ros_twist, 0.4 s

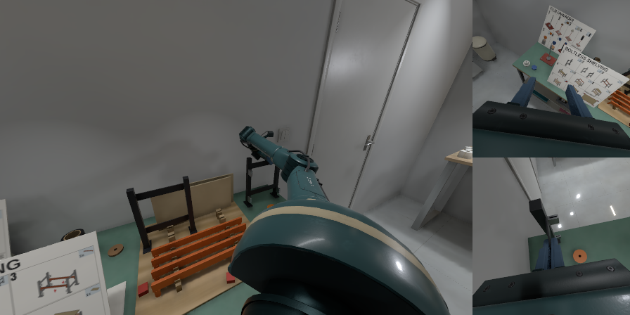R 283 -811 247, -38 -53 -76, -82 57 1, 3. L 406 326 453, 75 -16 -64, -21 -98 0, 60. Base. Head -61 23. Camera 76 -83 580, 45 -81 -39, -87 -49 0

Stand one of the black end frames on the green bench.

right_twist: {linear: {x: 0.008, y: -0.008, z: -0.019}, angular: {x: 0.01, y: 0.01, z: -0.03}}
right_gripper: {position: 0.000}
left_twist: {linear: {x: 0.000, y: 0.000, z: 0.000}, angular: {x: 0.00, y: 0.00, z: 0.00}}
left_gripper: {position: 0.060}
cmd_vel: {linear: {x: 0.000, y: 0.000}, angular: {z: 0.000}}
head: {pan: 0.00, tilt: 0.00}
